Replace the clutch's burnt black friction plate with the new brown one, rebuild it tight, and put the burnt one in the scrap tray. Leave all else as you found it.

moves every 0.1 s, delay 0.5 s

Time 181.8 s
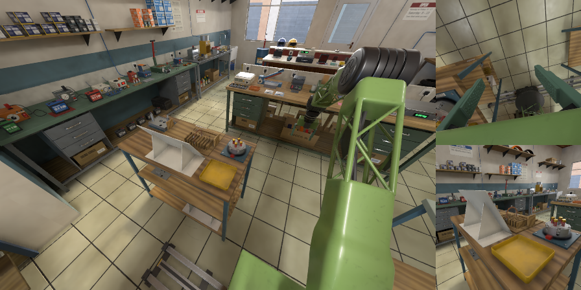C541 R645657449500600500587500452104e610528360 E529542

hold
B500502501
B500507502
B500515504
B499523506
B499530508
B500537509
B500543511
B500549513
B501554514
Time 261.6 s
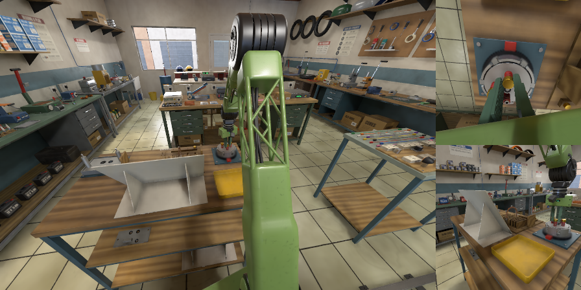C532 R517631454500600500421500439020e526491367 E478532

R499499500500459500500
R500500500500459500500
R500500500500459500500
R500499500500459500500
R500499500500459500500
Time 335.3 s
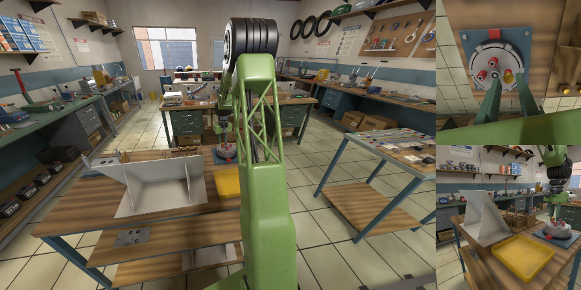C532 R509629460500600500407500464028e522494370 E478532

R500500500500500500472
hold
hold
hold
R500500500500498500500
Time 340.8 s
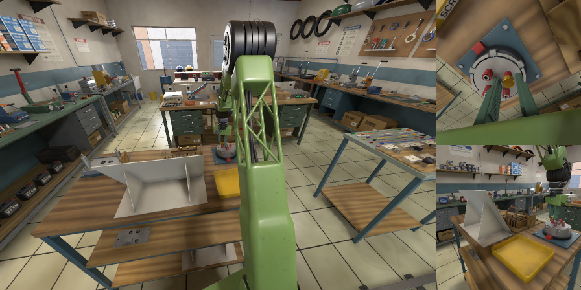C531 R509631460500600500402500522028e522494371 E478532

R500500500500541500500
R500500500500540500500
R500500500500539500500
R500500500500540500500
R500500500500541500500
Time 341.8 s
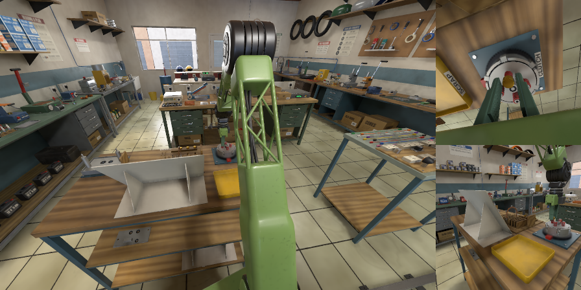C531 R509631460500600501504499600028e522494371 E478532

R500500500500541500500
R500500500500541500500
R500500500500541500500
R500500500500541500500
R500500500500541500500
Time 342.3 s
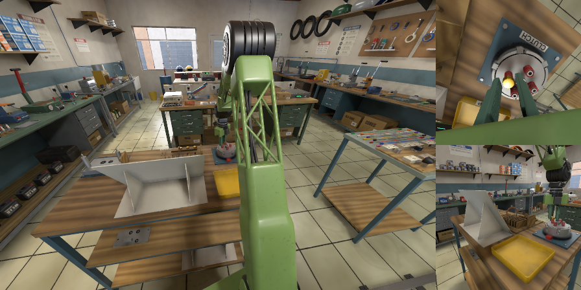C531 R509631460501600500573499569028e522494371 E478532

R500500500500541501500
R500500500500541501500
R500500500500541500500
R500500500500542500500
R500500500500542500500
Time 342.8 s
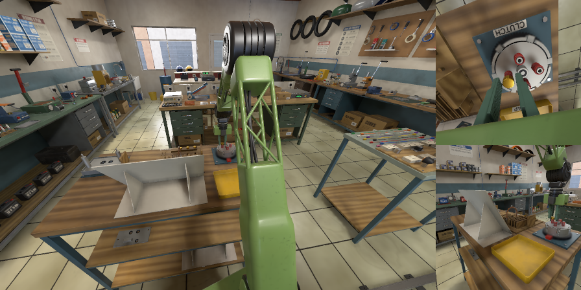C531 R509631460501600500600499498028e522495371 E478532

R500500500500541500500
R500500500500541500500
R500500500500541500500
R500500500500541500500
R500500500500541500500
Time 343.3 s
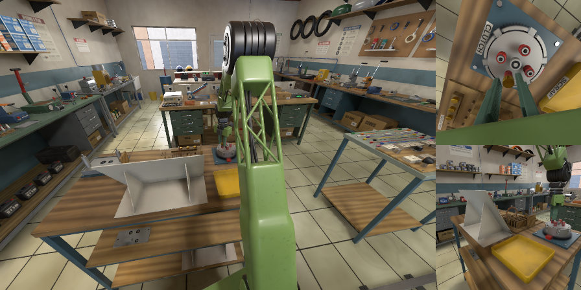C531 R509631460500600500569500428028e522494371 E478532

R500500500500541500500
R500500500500541500500
R500500500500541500500
R500500500500541500500
R500500500500541500500
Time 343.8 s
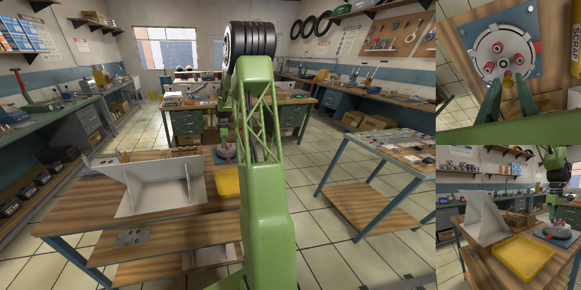C531 R509631460500600500499500400028e522494371 E478532

R500500500500541500500
R500500500500541500500
R500500500500539501500
R501500500500526502500
hold
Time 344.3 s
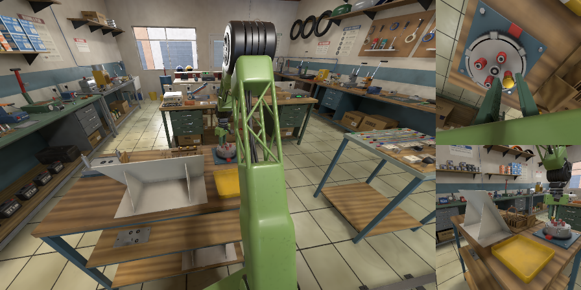C532 R509631460499600500430500429028e522494371 E478532

hold
R499500500500500500500
hold
R500500500500500500472
hold
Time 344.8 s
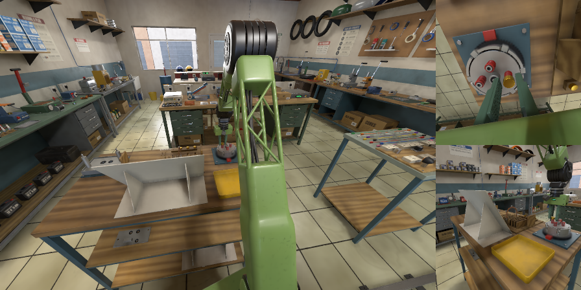C531 R509631460498600501403498476028e523494371 E478532

hold
hold
R500500500500499500500
R500500500500487498500
R500500500500471498500
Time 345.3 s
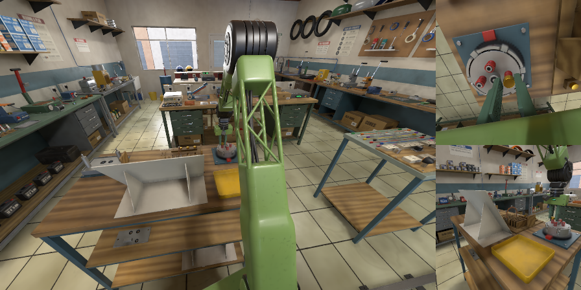C531 R509631460498600501403498476020e523494371 E478532

R500500500500462499500
R500499500500459500500
R500500500500459500500
R500500500500459500500
R500499500500459500500
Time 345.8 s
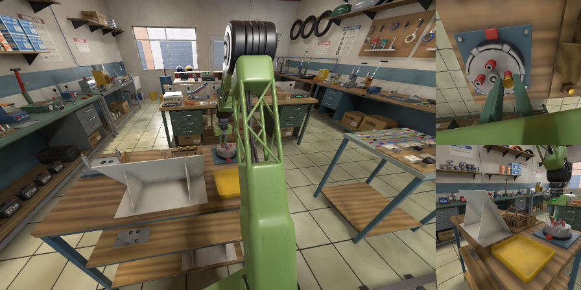C532 R509631460499600500410500456020e522494371 E478532

R500499500500458500500
R500500500500458500500
R500500500500459500500
R500500500500459500500
R500500500500459500500
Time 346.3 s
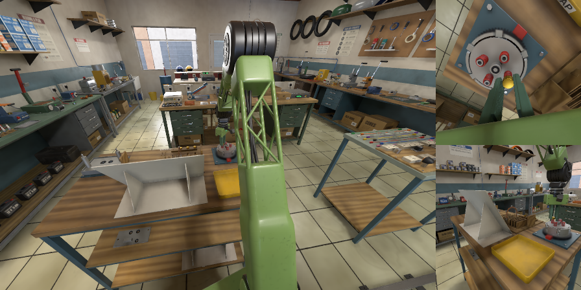C532 R509631460499600500466499406020e522494371 E478532

R500499500500459500500
R500499500500459500500
R500499500500459500500
R500500500500459500500
R500500500500459500500
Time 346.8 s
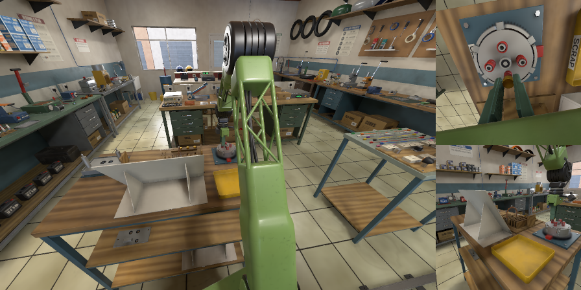C531 R509631460500600499549499413020e522495371 E478532

R500500500500459500500
R500500500500459500500
R500499500500459500500
R500499500500459500500
R500499500500458500500
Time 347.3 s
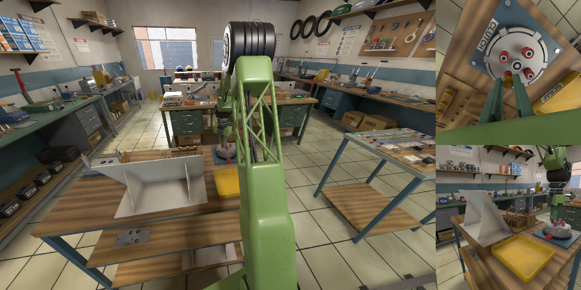C531 R509631460500600499594499465020e522495371 E478532

R500499500500458500500
R500500500500459500500
R500500500500459500500
R500500500500459500500
R500499500500459500500
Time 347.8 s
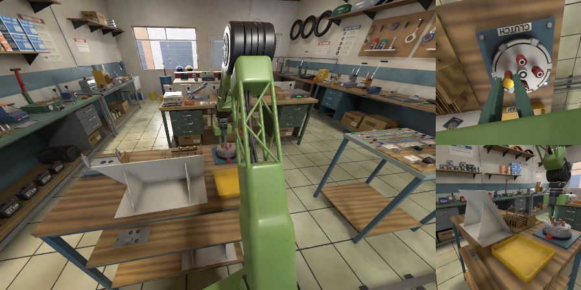C532 R509631460501600500591499541020e522494371 E478532

R500499500500459500500
R500500500500459500500
R500500500500459500500
R500500500500459500500
R500500500500459500500
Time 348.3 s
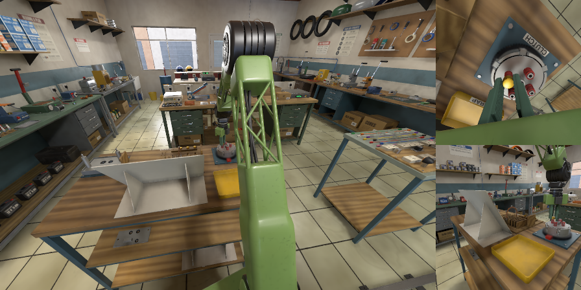C531 R509631460501600500536499593020e522494371 E478532

R500499500500458500500
R500499500500458500500
R500500500500459500500
R500500500500459500500
R500499500500459500500
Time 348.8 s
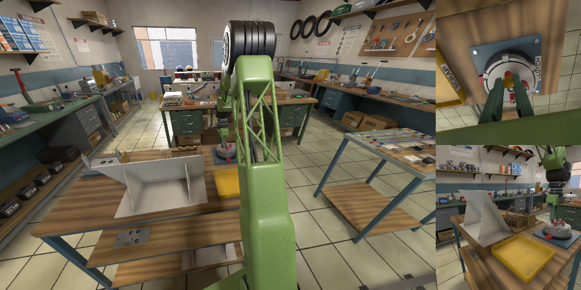C531 R509631460500600501461499592020e522494371 E478532

R500500500500465500500
R500500500500481500500
hold
hold
R500500500500500500510
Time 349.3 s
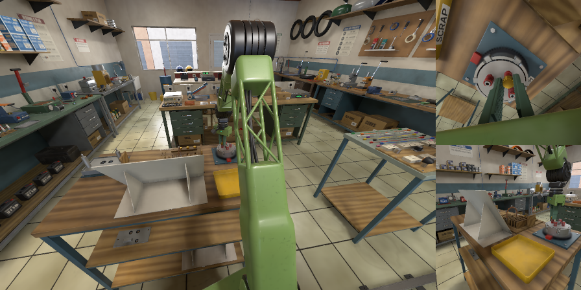C532 R509631460500600501407499538020e522494371 E478532

R500500500500500500508
hold
hold
R500500500500501500500
R500500500500514500500
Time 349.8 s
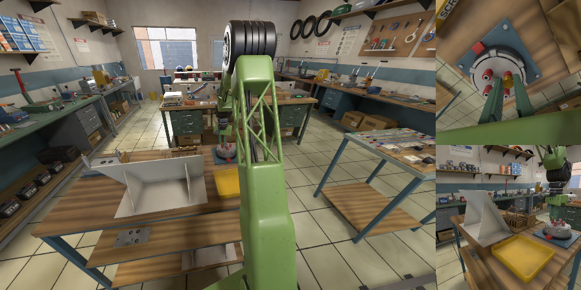C531 R509631460500600501402499522024e522494371 E478532

R500500500500530500500
R500500500500538500500
R500500500500540500500
R500500500500540500500
R500500500500540500500
R500500500500540500500
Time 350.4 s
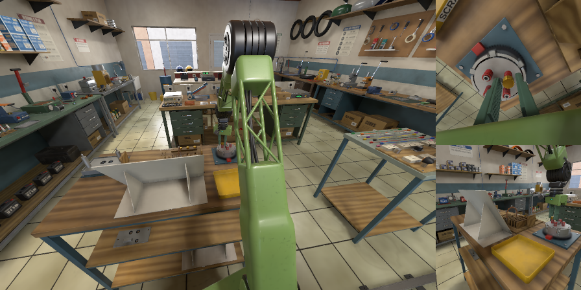C531 R509631460500600501407499536028e522494371 E478532

R500500500500540500500
R500500500500541500500
R500500500499541500500
R500500500499541500500
R500500500500541500500
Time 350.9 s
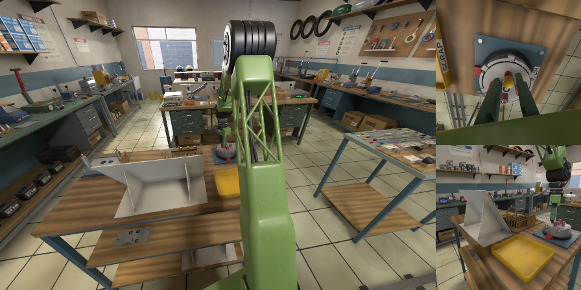C531 R509631460500600501456499590028e522494371 E478532

R500499500500541500500
R500500500500541500500
R500500500500541500500
R500500500500541500500
R500500500500541500500
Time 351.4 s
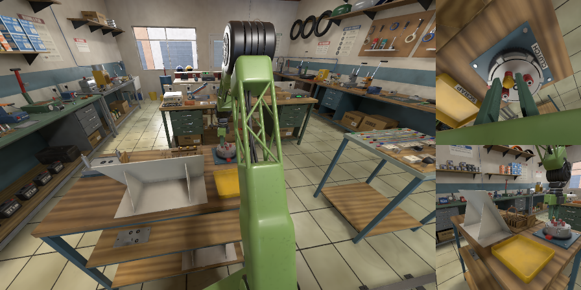C532 R509631460501600500531500595028e522494371 E478532

R500500500500541500500
R500500500500541500500
R500500500500541500500
R500500500500541500500
R500499500500541500500
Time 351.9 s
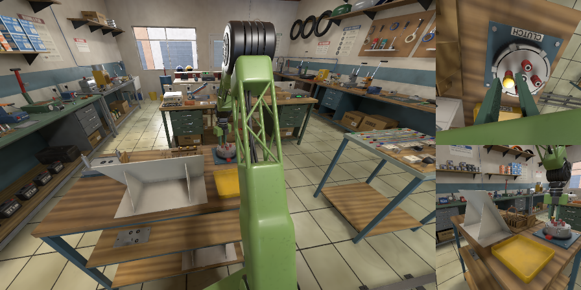C531 R509631460500600500589500546028e522494371 E478532

R500500500500541500500
R500500500500542500500
R500500500500542500500
R500500500500541500500
R500500500500541500500
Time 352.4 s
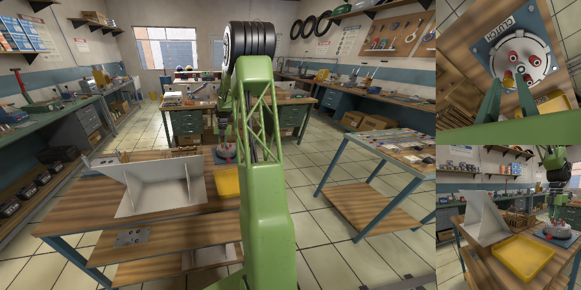C531 R509631460500600499596500471028e522494371 E478532

R500500500500541500500
R500500500500541500500
R500500500500541500500
R500500500500541500500
R500500500500541500500
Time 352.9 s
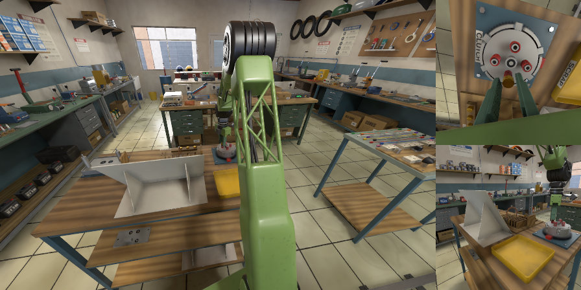C532 R509631460500600499547500412028e522494371 E478532

R500500500500541500500
R500500500500541500500
R500500500500541500500
R500500500500541500500
R500500500500541500500
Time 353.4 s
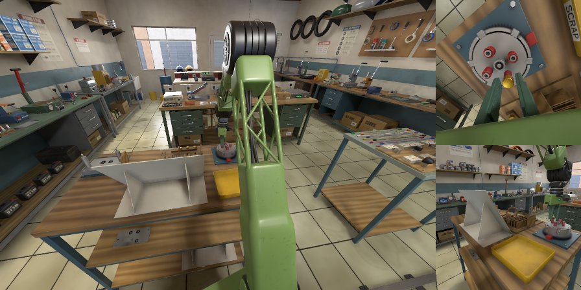C531 R509631460499600500472500404028e522494371 E478532

R501500500499536501500
R501500500499521502500
hold
hold
hold
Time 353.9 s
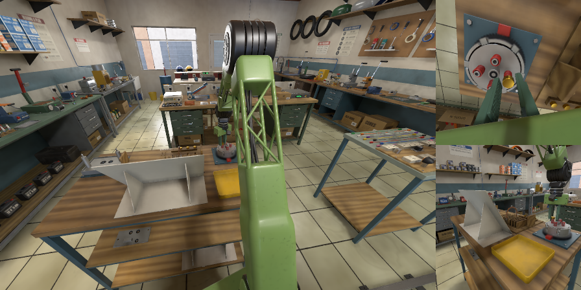C531 R509631460499600500413499451028e522494371 E478532

hold
R500500500500500500472
hold
hold
hold
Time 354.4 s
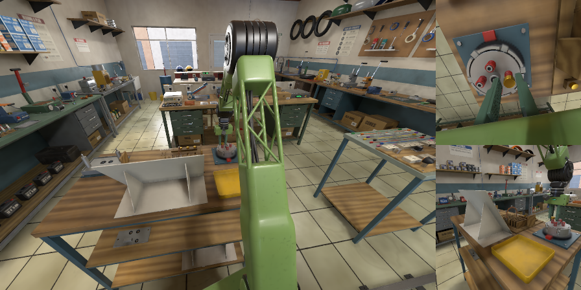C531 R509631460497600500403498476028e523494371 E478532

R500500500501497499500
R499500500501482498500
R499500500500467498500
R500499500500460499500
R500499500501459500500
R500499500500459500500
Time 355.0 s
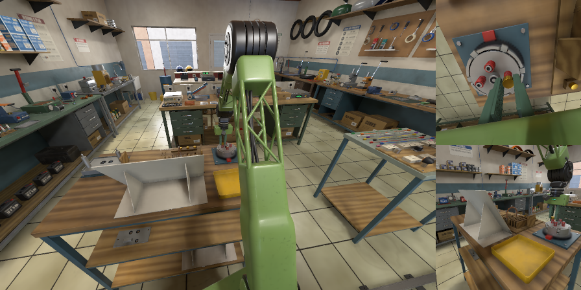C531 R509631460498600500403498475020e523494371 E478532

R500499500500459500500
R500499500500459500500
R500499500500459500500
R500499500500459500500
R500499500500459500500
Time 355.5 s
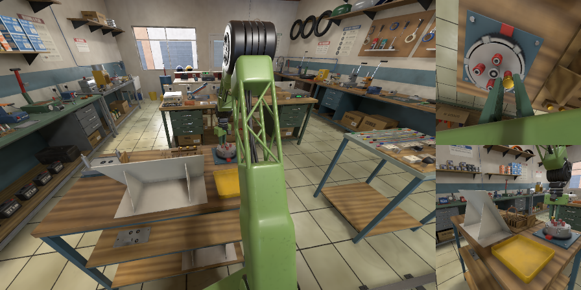C531 R509631460499600500437500422020e522494371 E478532

R500499500500459500500
R500499500500459500500
R500499500500459500500
R500499500500458500500
R500499500500458500500
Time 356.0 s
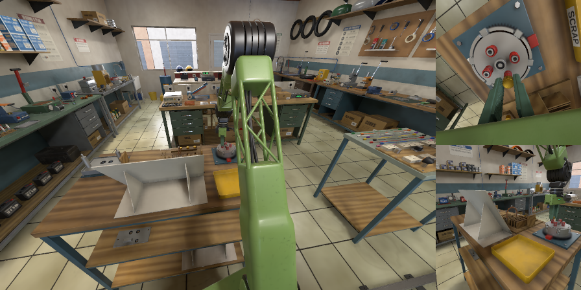C532 R509631460500600500509500400020e522494371 E478532

R500499500500459500500
R500499500500459500500
R500499500500459500500
R500499500500459500500
R500499500500459500500
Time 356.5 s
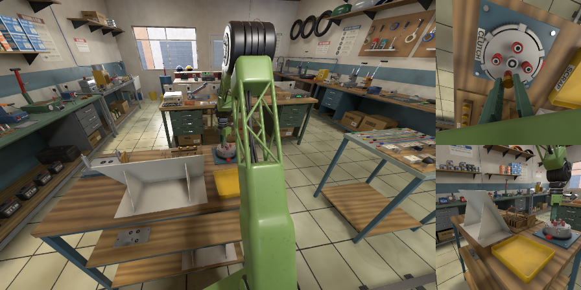C532 R509631460500600499577499436020e522494371 E478532

R500499500500459500500
R500499500500459500500
R500499500500459500500
R500499500500459500500
R500499500500458500500
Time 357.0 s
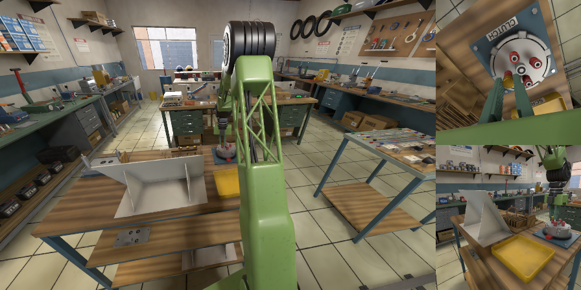C532 R509631460501600500600499508020e522494371 E478532

R500499500500458500500
R500499500500459500500
R500499500500459500500
R500499500500459500500
R500500500500459500500
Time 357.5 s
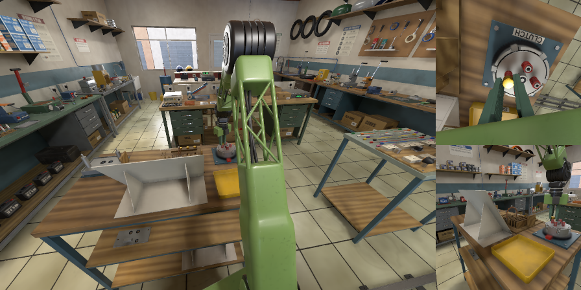C532 R509631460501600500566499575020e522494371 E478532

R500500500500460500500
R500499500500460500500
R500499500500460500500
R500499500500460500500
R500499500500459499500
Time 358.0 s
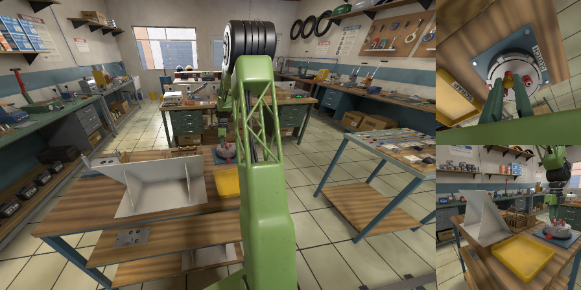C532 R509631460500600501494499600020e522494371 E478532

R500499500500459499500
R500499500500460500500
R500499500500468500500
R500499500500484500500
hold
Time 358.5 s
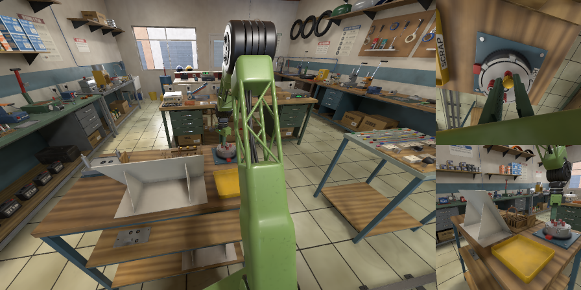C532 R509631460500600501427499568020e522494371 E478532

R500499500500499500500
hold
hold
hold
hold
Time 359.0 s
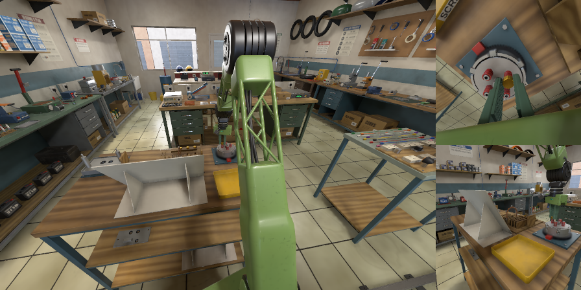C532 R509631460500600500402500522020e522494371 E478532

hold
hold
R500499500500500500510
R500499500500500500508
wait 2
R500500500500508500500
R500500500500524500500
R500500500500535500500
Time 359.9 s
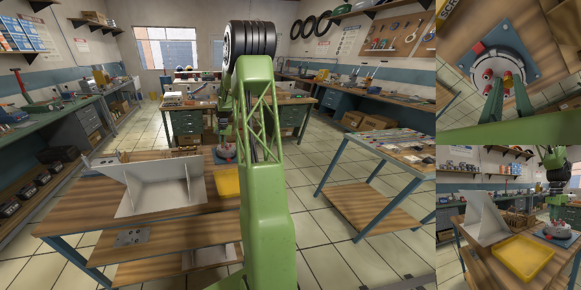C532 R509630460500600500402499522025e522494371 E478532

R500500500500539500500
R500500500500541500500
R500500500500541500500
R500500500500540500500
R500500500500540500500
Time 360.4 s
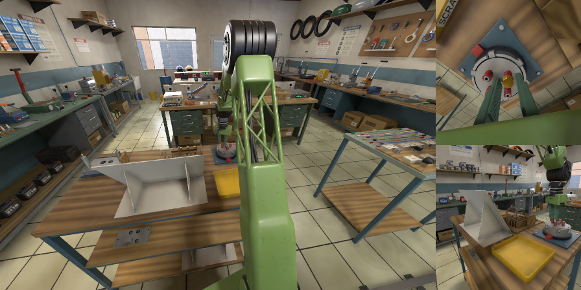C531 R509630460500600501410499544028e522494371 E478532

R500500500500540500500
R500500500500541500500
R500500500500541500500
R500500500500541500500
R500500500499541500500
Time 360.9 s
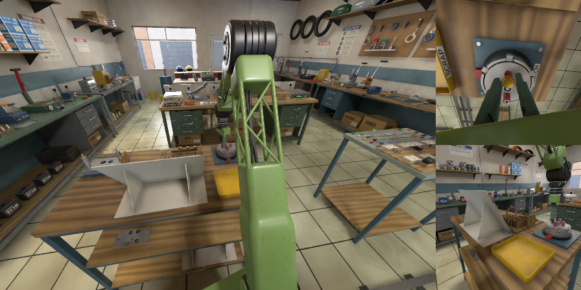C531 R509630460500600501465499594028e522494371 E478532

R500500500500541500500
R500500500500541500500
R500499500500541500500
R500500500500541500500
R500500500500541500500
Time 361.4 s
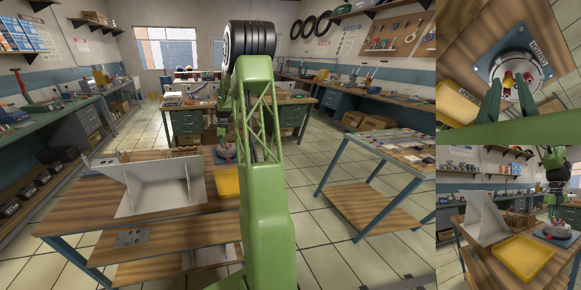C531 R509630460501600500540499592028e522494371 E478532

R500500500500541500500
R500500500500541500500
R500500500500541500500
R500500500500541500500
R500500500500541500500
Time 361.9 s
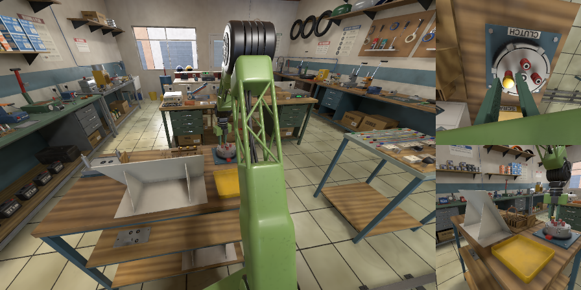C531 R509630460501600500593500537028e522494371 E478532

R500500500500541500500
R500500500500542500500
R500500500500542500500
R500499500501541500500
R500500500500541500500
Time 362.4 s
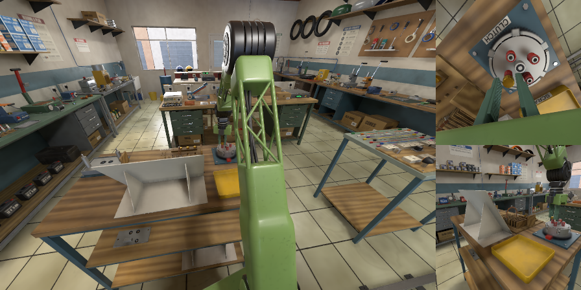C532 R509630460500600499592499462028e522494371 E478532

R500500500500541500500
R500500501500541500500
R500500500500541500500
R500500500500541500500
R500500500500541500500
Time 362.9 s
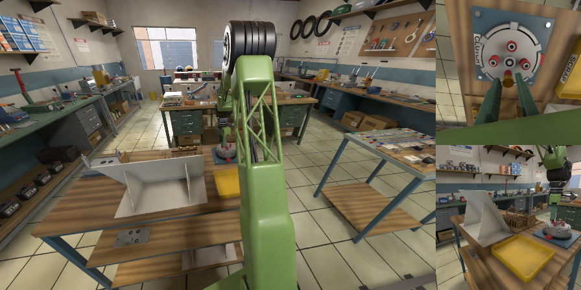C531 R509630460500600500539500408028e522494371 E478532

R500500500500541500500
R500500500500541500500
R500500500500541500500
R500500500500541500500
R501501500500540501500
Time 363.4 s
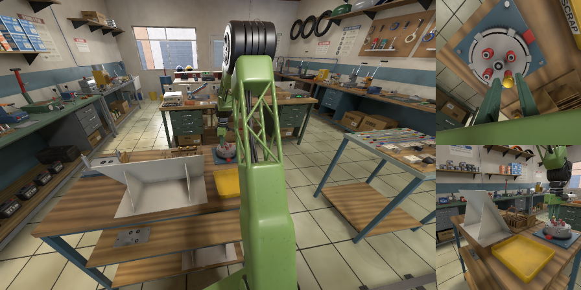C532 R509630460499600500463500407028e522494371 E478532

R501500500500527502500
R501500500500511501500
R500500500
hold
hold
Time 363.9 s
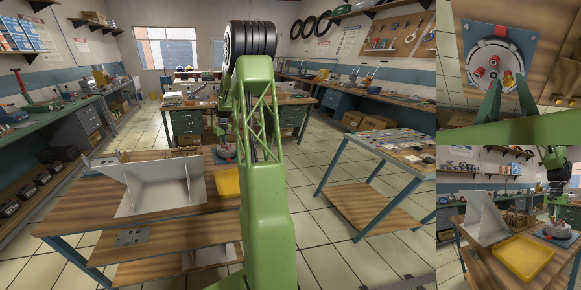C532 R509630460499600500409499459028e522494371 E478532

hold
R500500500500500500472
hold
hold
R500500500
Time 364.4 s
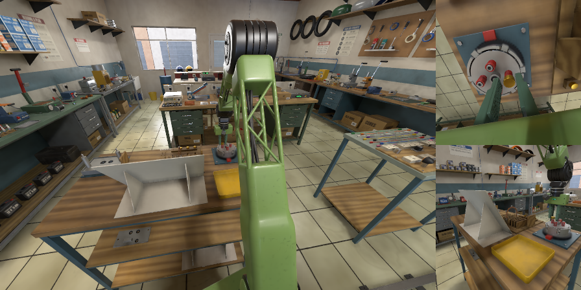C531 R509630460498600501403498476028e523494371 E478532

R499500500500496499500
R499500500500481498500
R500499500500466499500
R500499500500460500500
R500499500500459500500
R500499500500459500500
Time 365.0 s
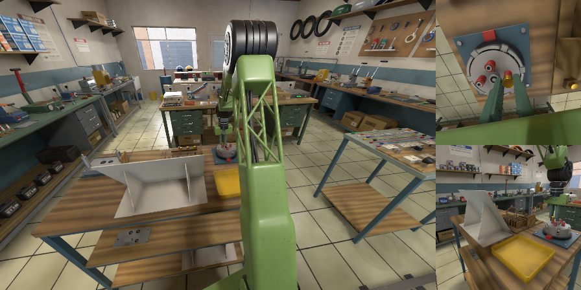C531 R509630460498600501403498475020e522494371 E478532

R500499500500459500500
R500499500500459500500
R500499500500458500500
R500499500500458500500
R500499500500459500500
